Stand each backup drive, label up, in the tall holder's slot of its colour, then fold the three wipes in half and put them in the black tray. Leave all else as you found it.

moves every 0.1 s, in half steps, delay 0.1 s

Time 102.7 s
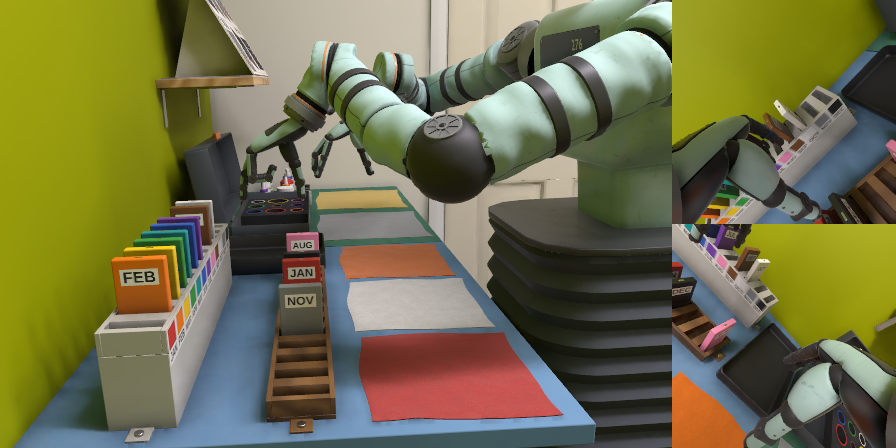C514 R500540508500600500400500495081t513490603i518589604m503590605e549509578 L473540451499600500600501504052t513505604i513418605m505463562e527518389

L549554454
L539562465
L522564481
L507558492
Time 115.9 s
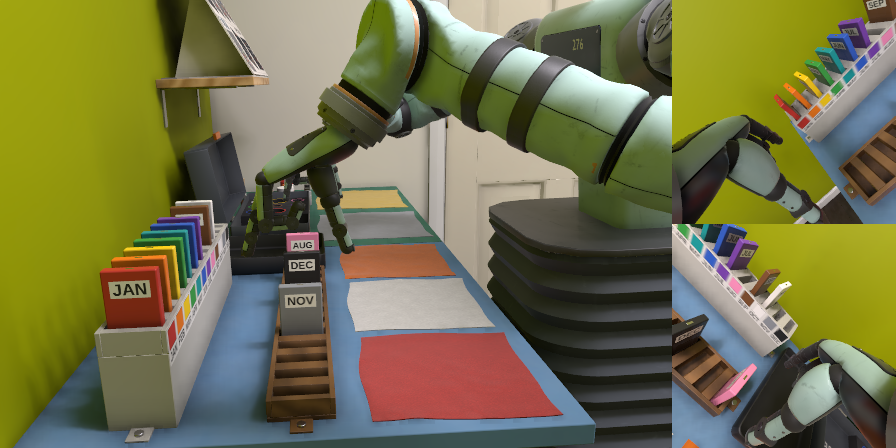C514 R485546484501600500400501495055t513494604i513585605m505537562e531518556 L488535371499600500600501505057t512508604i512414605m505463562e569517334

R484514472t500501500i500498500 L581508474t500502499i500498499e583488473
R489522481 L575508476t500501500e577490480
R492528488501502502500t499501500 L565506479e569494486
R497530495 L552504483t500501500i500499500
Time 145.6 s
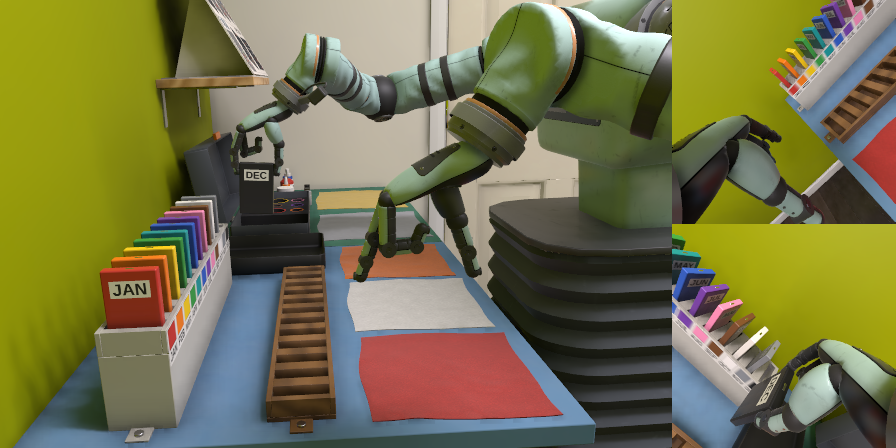C514 R461532474492600500400492495034t513508605i513570605m505538553e520507541 L513539362500600500600500505061t513511603i513411604m505463562e599514327

R432502502500500504500
R445502498
R457502499
R470500499
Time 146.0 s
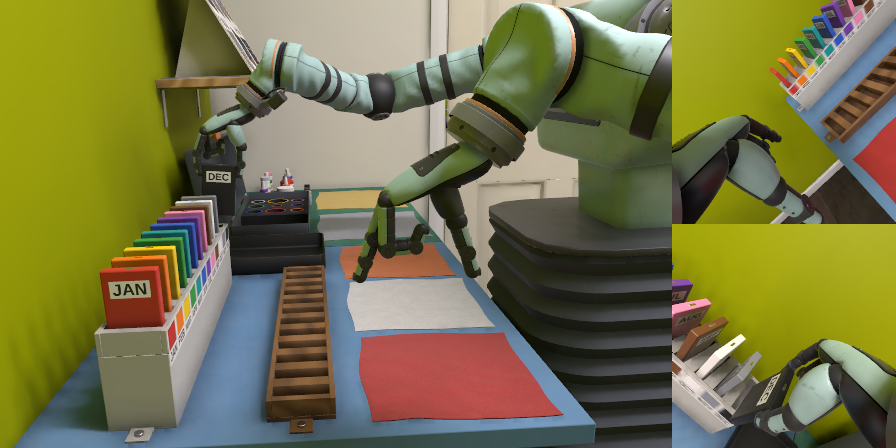C514 R446533476490600500401490495034t513508605i513570605m505538553e518506536 L513539362500600500600500505061t513511603i513411604m505463562e599514327

R484498499
R494498501
hold
hold
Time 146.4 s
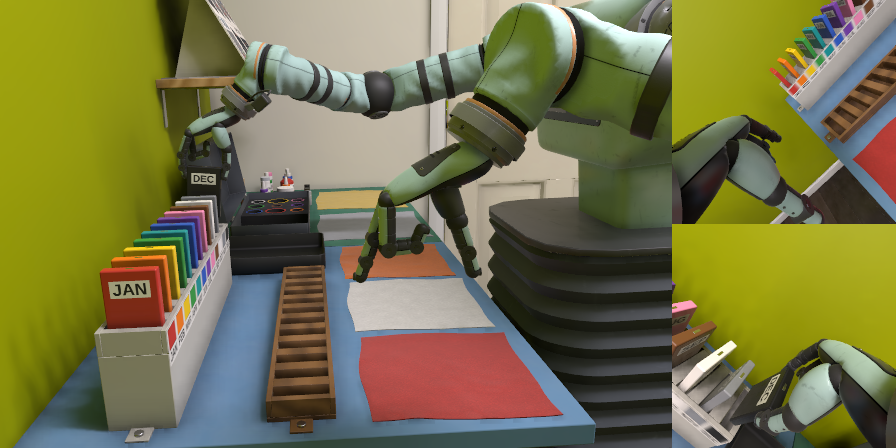C514 R441534476490599500401490495034t513508605i513570605m505538553e517505533 L513539362500600500600500505061t513511603i513411604m505463562e599514327

hold
hold
R504506500
R504516500
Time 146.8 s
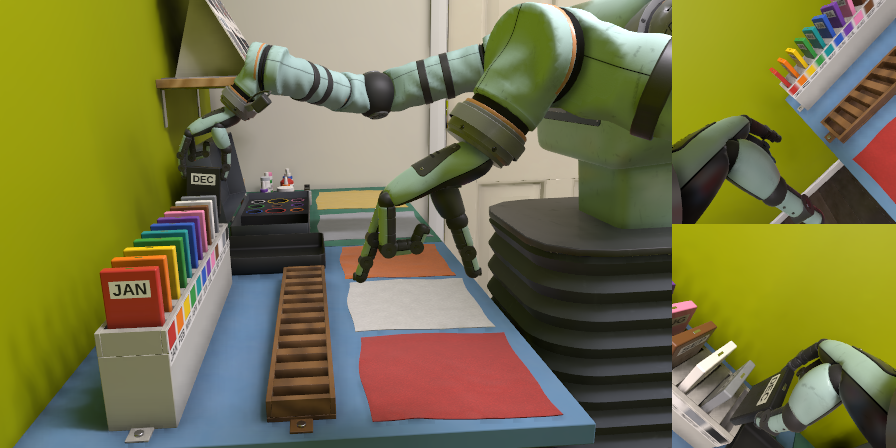C514 R441534476489599500401489495034t513508605i513570605m505538553e517505533 L513539362500600500600500505061t513511603i513411604m505463562e599514327

R504514503
R504510503
R503506501
R503504501
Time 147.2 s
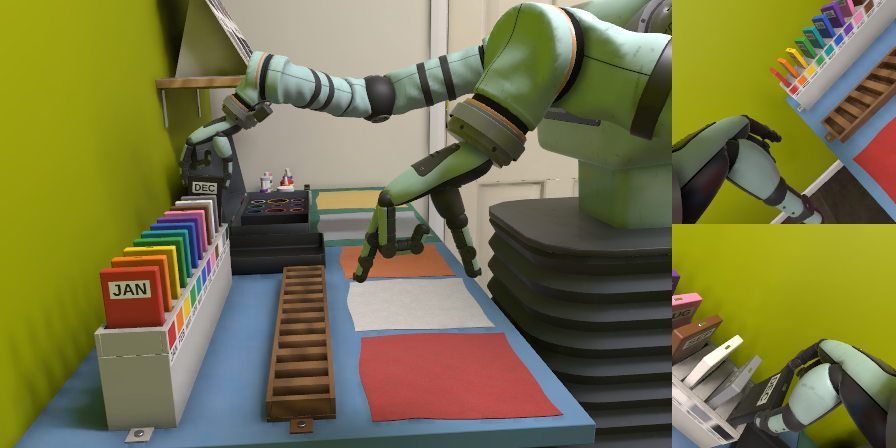C514 R441538476490599500401490495034t513508605i513570605m505538553e518507533 L513539362500600500600500505061t513511603i513411604m505463562e599514327

R505502502
R505502502499500498500
R499502503501500493500
R495506503501500488500
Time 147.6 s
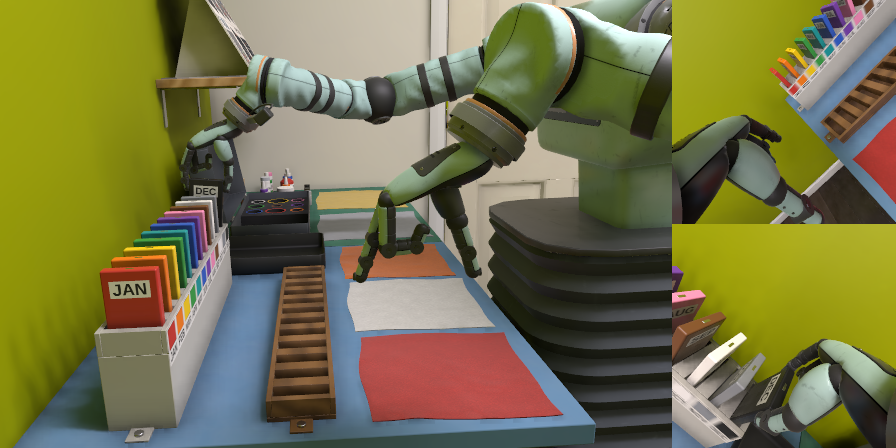C514 R441539476491600500401491495034t513508605i513570605m505538553e518508533 L513539362500600500600500505061t513511603i513411604m505463562e599514327

R492510502500500487500
R494512501499500489500
R498512501499500494500
R502510504
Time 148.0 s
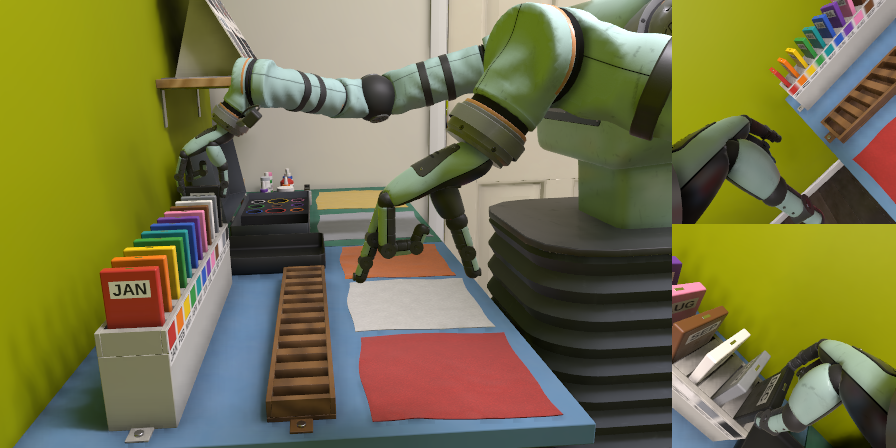C514 R440542475500600500400500495034t513508605i513570606m505538553e517507529 L513539362500600500600500505061t513511603i513411604m505463562e599514327

R502506504
R502504504
R504502503
hold
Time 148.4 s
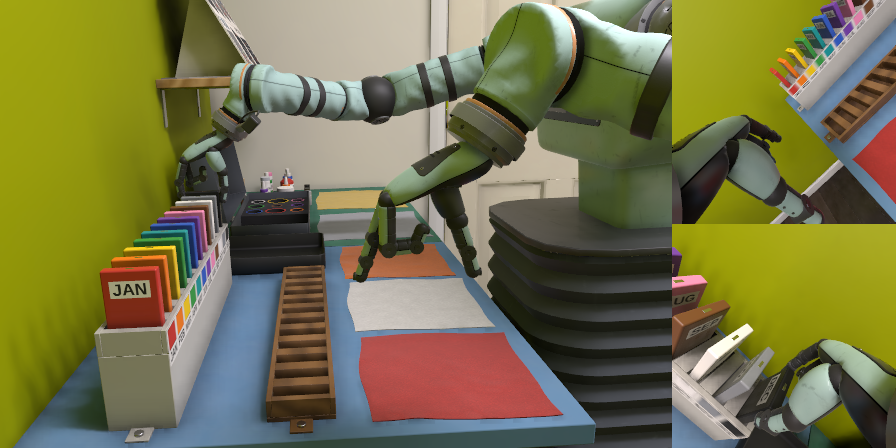C514 R440544476500600500400500495034t513508605i513570606m505538553e517508529 L513539362500600500600500505061t513511603i513411604m505463562e599514327

hold
Rt500516498i501483498
Rt500505500i501494500
Rt500499500i500501500
Rt500499500i500501500
Rt500498500i500502500
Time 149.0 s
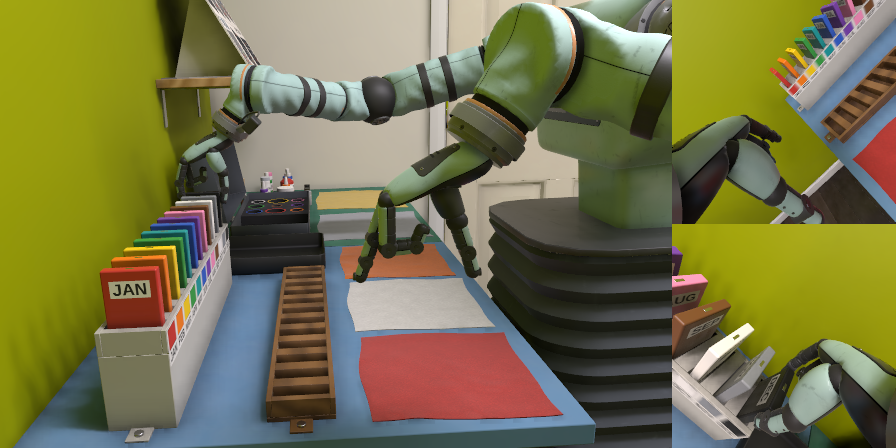C514 R440544476500600500400500495036t513506605i513572606m505538553e517508529 L513539362500600500600500505061t513511603i513411604m505463562e599514327

Rt500498500i500502500
Rt500494500i500505500m500500501
Rt500491500i500509500m500499505
Rm500499506
Rm500499506
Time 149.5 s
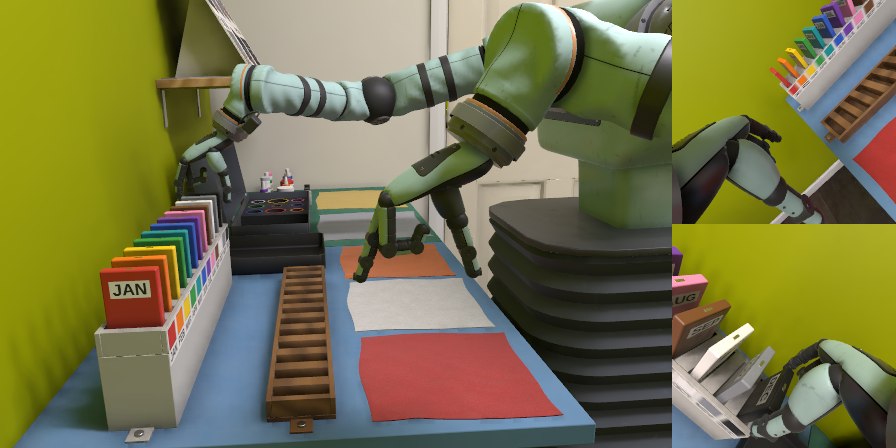C514 R440544476500600500400500495047t512499605i512580606m505537556e517508529 L513539362500600500600500505061t513511603i513411604m505463562e599514327

Rm500500505
R503492501
R503484501
R501472502
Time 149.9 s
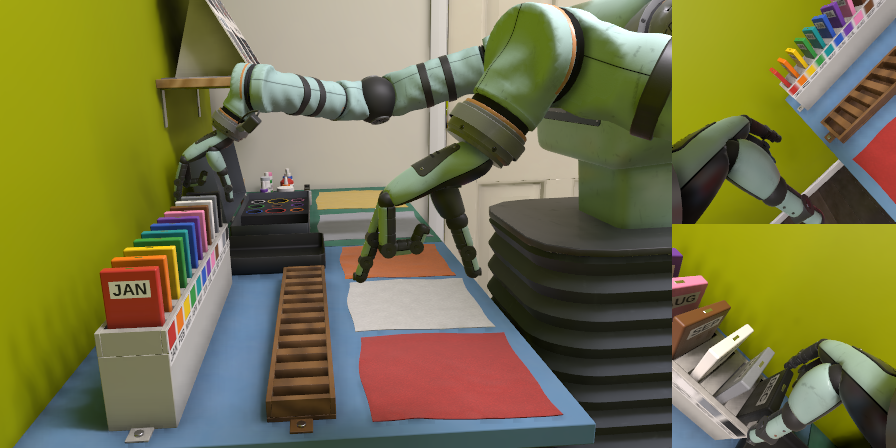C514 R440543476500600500400500495051t513496605i513582605m505536562e517508529 L513539362500600500600500505061t513511603i513411604m505463562e599514327

R502462504
R504458503e494474501
R503460501
R502470504
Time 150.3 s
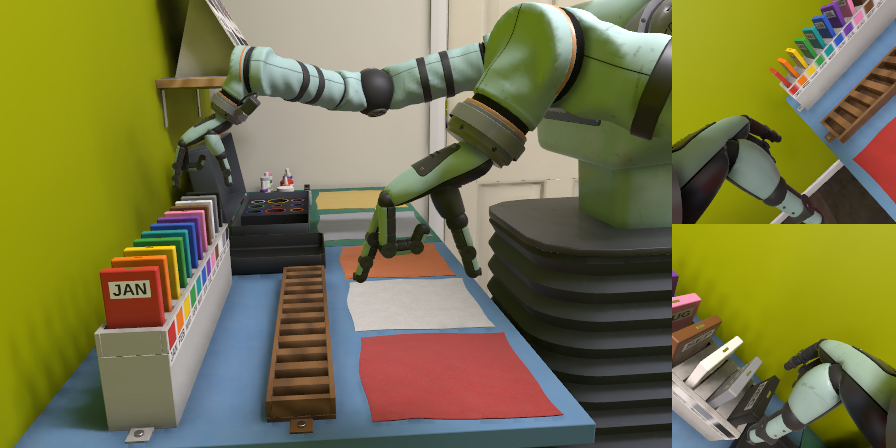C514 R440536476500600500400500495051t513496605i513582605m505537562e516504529 L513539362500600500600500505061t513511603i513411604m505463562e599514327

R502480504
hold
hold
hold
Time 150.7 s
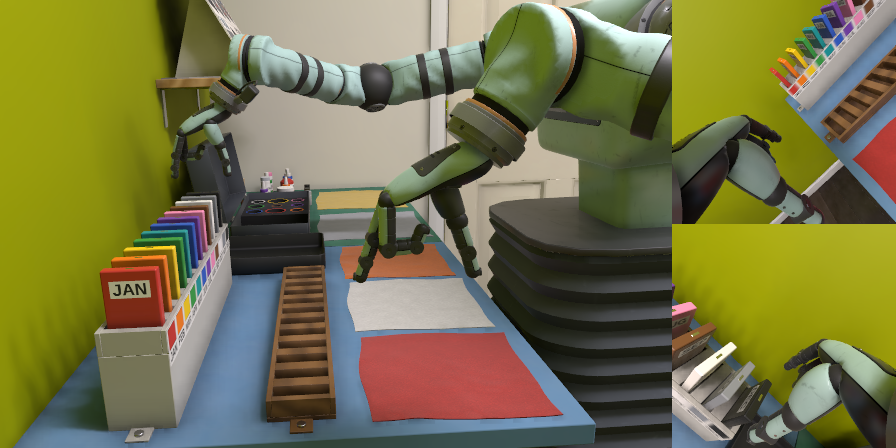C514 R440533476500600500400500495051t513496605i513582605m505537562e516501529 L513539362500600500600500505061t513511603i513411604m505463562e599514327

B497498500
B486493500
B472486500
B461480500
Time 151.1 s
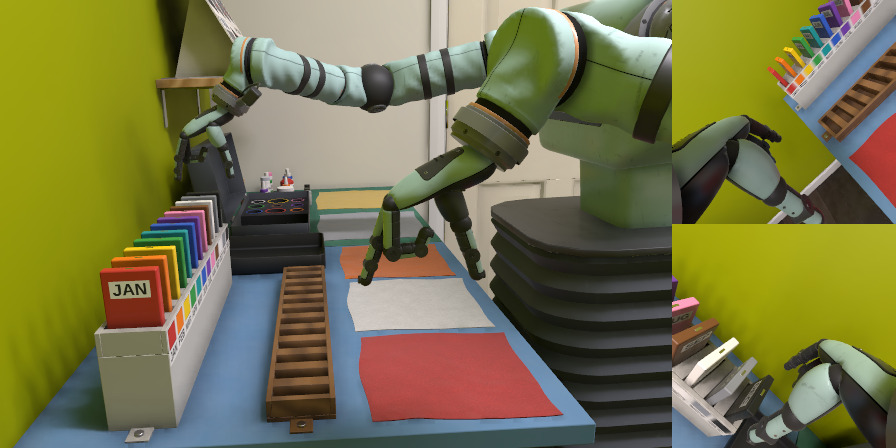C514 R442534477501600500400501495051t513496605i513582605m505537562e518501531 L515540363501600500600499505061t513511603i513411604m505463562e601514328

B455477500
B455477500
B461480500
B471486500
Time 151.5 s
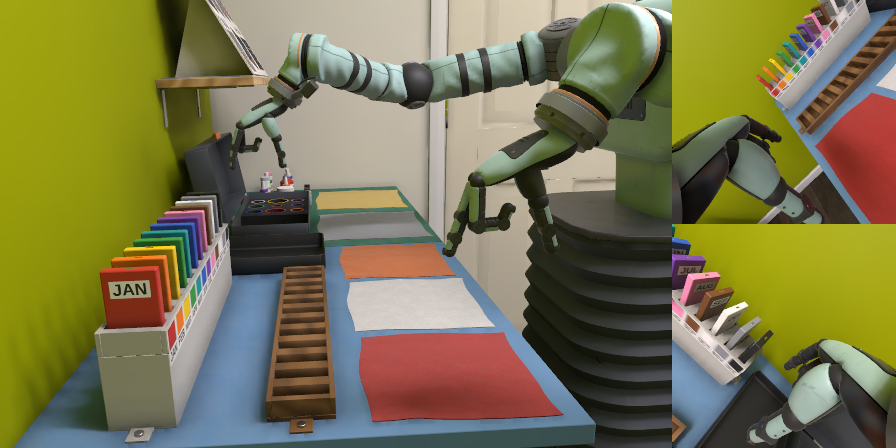C514 R464532490499600499400499495051t513496605i513582605m505537562e536501542 L538538376499600499600501505061t513511603i513411604m505463562e620513338

B485493500
hold
hold
hold
